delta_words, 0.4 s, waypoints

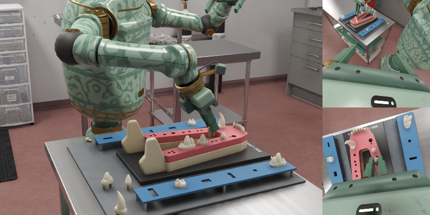R 136 418 1081, 45 87 19, 39 -1 -92, 12. L 230 190 1705, -42 54 -73, -84 8 54, 110. Base. Camera 531, 0 32 95, 100 -1 0

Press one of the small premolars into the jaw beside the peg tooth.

R right 2 down 5 near 1 ccw 1 close 12 L right 0
